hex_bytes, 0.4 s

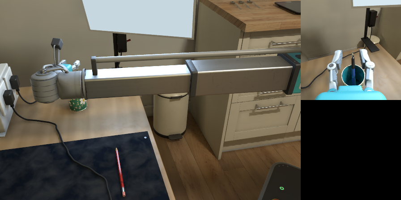R -257 395 841, 7 12 99, 100 1 -8, 32. Camera 1329, 0 54 84, 100 0 0

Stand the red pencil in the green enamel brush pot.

9B28027C38008008008A4
